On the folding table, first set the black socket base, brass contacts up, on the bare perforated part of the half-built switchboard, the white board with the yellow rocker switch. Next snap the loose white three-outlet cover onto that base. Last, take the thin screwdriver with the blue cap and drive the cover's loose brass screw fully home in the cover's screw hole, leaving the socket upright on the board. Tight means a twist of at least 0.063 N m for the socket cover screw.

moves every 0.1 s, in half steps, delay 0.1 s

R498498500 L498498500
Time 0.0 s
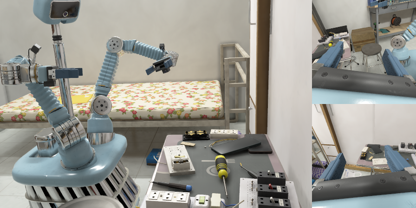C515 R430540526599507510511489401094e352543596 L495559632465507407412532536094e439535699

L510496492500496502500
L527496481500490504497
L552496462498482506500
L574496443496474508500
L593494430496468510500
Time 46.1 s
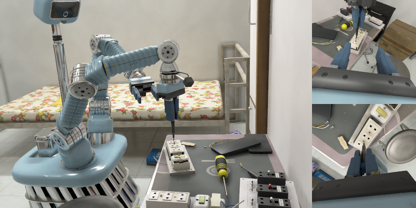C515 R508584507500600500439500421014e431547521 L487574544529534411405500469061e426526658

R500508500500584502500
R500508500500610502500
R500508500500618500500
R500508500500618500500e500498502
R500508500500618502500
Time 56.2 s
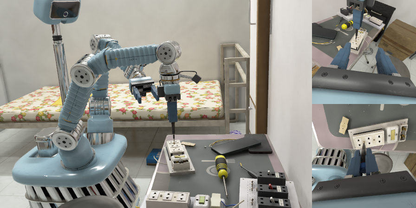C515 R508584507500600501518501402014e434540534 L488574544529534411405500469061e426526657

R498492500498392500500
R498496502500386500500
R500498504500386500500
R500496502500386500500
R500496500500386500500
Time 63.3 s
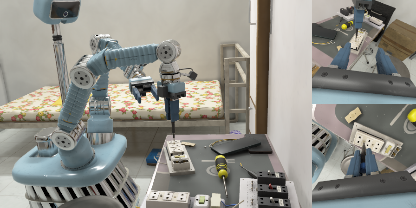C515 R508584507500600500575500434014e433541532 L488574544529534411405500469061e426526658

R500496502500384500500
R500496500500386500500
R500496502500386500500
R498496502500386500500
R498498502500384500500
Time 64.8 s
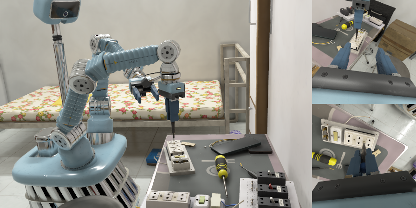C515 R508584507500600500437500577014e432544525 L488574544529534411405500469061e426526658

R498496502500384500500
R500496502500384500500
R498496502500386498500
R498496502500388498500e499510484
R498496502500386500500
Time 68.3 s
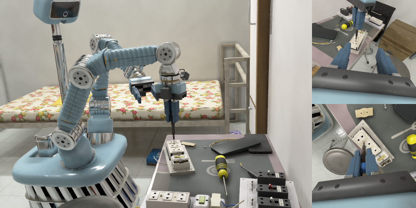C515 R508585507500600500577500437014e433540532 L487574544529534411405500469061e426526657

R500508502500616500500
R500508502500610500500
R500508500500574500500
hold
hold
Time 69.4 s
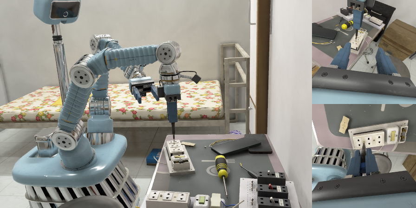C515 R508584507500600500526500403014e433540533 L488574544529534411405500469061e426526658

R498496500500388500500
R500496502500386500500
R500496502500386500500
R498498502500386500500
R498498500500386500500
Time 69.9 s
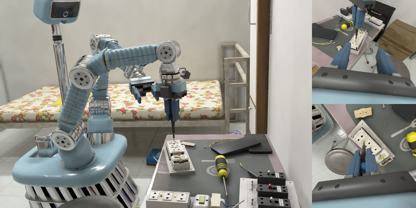C515 R508584507500600500591500459014e433541531 L488574544529534411405500469061e426526658

R500496502500386500500
R500496502500384500500
R498496502500386500500
R498496502500386500500e499508484
R498496502500386500500
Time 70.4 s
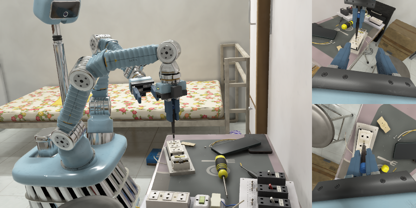C515 R508584507500600500584500554014e433542529 L488574544529534411405500469061e426526658

R500498502500386500500
R500498502500386500500
R498496502500386500500
R498496502500386500500
R498496502500386500500
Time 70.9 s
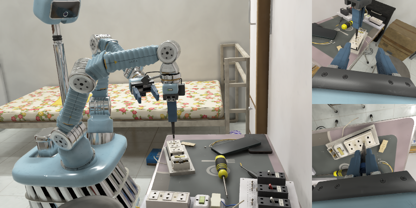C515 R508584507500600500491500600014e432543526 L488574544529534411405500469061e426526658

R500498502500384500500
R498496502500386500500
R498496502500386500500
R498496502500386500500
R500498502500386500500
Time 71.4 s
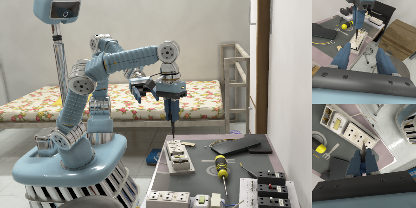C515 R508584507500600500416500555014e432544524 L488574544529534411405500469061e426526658

R500496502500386500500e501512484
R498496500500386498500
R498496500500386498500
R498496502500386500500
R500498502500392500500
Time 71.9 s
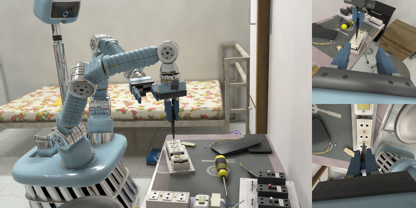C515 R508584507500600500413500451014e432546521 L487574544529534411405500469061e426526657

R498508502500430500500
R498514502500478500500
R498510502500538500500
R500510502500586502500
R500510502500610502500
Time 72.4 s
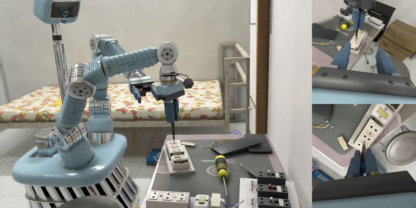C515 R508585507501600500426500433014e431546521 L487574544529534411405500469061e426526657

R500510500500616502500
R500510500502616500500
R500510500502618500500
R500510502500618500500
R500510502500616502500
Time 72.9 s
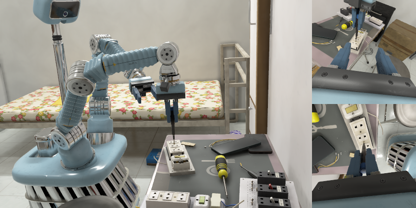C515 R508585507501600500403501524014e431544524 L487574544529534411405500469061e426526657

R500510500500618502500e502500502
R500510500502618502500e502502502
R498510500502618500500e502498504
R498510502500618500500
R500510502500618502500
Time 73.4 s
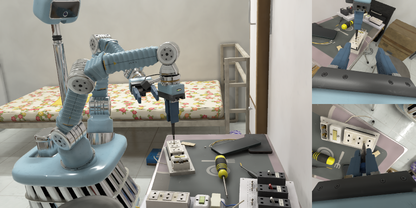C515 R508585507501600500458500591014e432544525 L487574544529534411405500469061e426526657

R500510500502618502500
R500510500502618502500
R498510502500616500500
R498510502500616502500
R498510502500616502500
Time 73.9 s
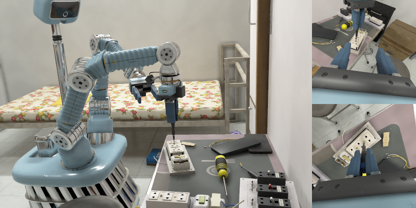C515 R508585507501600500561500579014e432542528 L487574544529534411405500469061e426526657

R500510500502618502500
R498510502500618500500
R498510502500618500500
R500510502500618502500
R500510500502618502500
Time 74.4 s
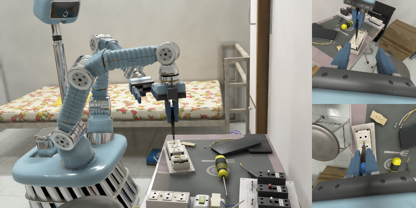C515 R508585507501600499600499492014e432541531 L487574544529534411405500469061e426526657

R500510500502618500500e502500502
R498510502500618500500e498498502
R498510502500616500500
R500510502500618502500
R500510502502610502500
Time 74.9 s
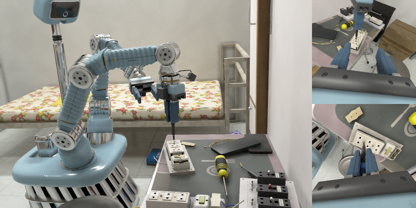C515 R508586507501600500547499412014e433540532 L487574544529534411405500469061e426526657

R500510502500574502500
hold
hold
hold
R498500500
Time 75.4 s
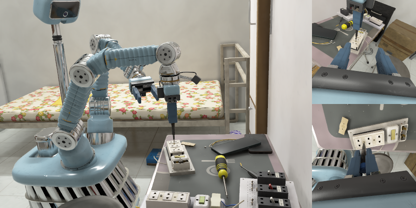C515 R508586507500600499508499400014e433540533 L487574544529534411405500469061e426526657

R498492500502494500500
R498488500500458500500
R498488502500418500500
R500494504500394500500
R500496502500386500500
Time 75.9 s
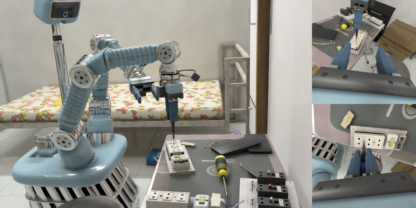C515 R508584507500600500552500415014e433541532 L488574544529534411405500469061e426526658

R500496502500386500500
R498496502500386500500
R498498502500386500500
R498496502500386500500
R500496500500386500500
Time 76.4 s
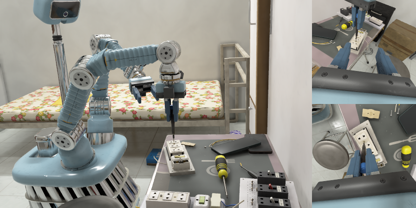C515 R508584507500600500600500497014e433541531 L488574544529534411405500469061e426526658

R500498500500386500500
R498498502500386500500e499508484
R498496502500384500500
R498496502500386500500
R500496502500386500500
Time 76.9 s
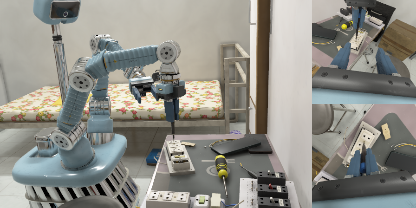C515 R508584507500600500557500582014e432543528 L488574544529534411405500469061e426526658

R500496504500386500500
R498496502500386500500
R498498502500386500500
R498498502500386500500
R500496502500386500500
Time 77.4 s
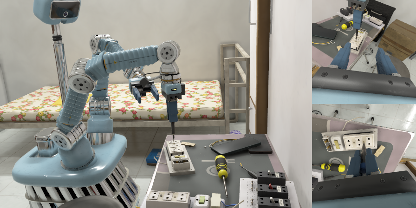C515 R508585507500600500462500593014e432544526 L488574544529534411405500469061e426526658

R498496500500386500500
R498496502500386500500
R498498502500384500500
R500496502500386500500
R500496502500386500500e501510484
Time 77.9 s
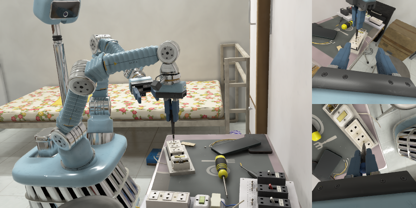C515 R508585507500600500402500519014e432545524 L488574544529534411405500469061e426526658

R498496502500386498500
R498498502500386498500
R498496502500384500500
R500498502500392500500
R498510500500430500500
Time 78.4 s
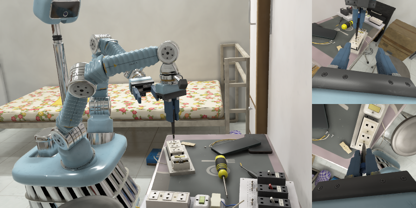C515 R508585507500600500430500428014e432547521 L488574544529534411405500469061e426526657

R498518502500478500500
R498514502500538500500
R500514502500584502500
R500514500502610502500
R500514500502616502500
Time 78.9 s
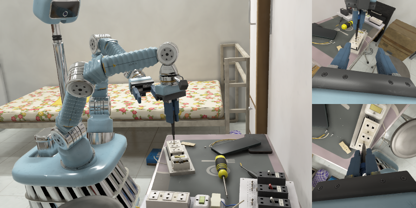C515 R508586507501600499411500455014e431545521 L487574544529534411405500469061e426526657

R500514500502618502500
R500514502500618502500e502500504
R500514502500616502500
R500514500502616502500
R500514500502618500500
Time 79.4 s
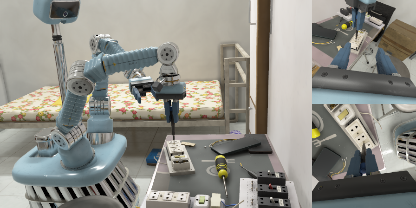C515 R508586507500600500414501550014e432544524 L487574544529534411405500469061e426526657

R500514500502616500500
R500514502500616502500
R500514500502616502500
R500514500502616502500
R498514500502616500500
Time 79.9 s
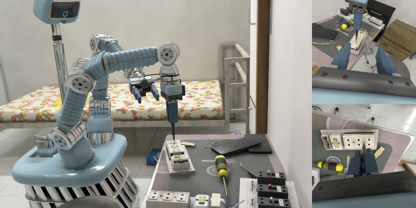C515 R508586507500600500494500600014e432543526 L488574544529534411405500469061e426526657

R500514502500616502500
R500514502500616502500
R500514500502616502500
R498514500502616500500
R498514500500616500500e498498502
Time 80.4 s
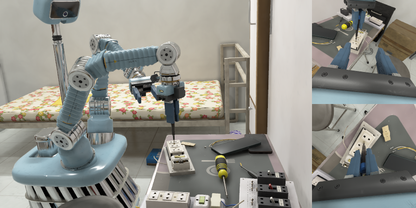C515 R508586507501600500580499560014e432542529 L487574544529534411405500469061e426526657

R500514502500616502500
R500514500502616502500
R500514500502616502500
R498514502500616500500
R498514502500616500500
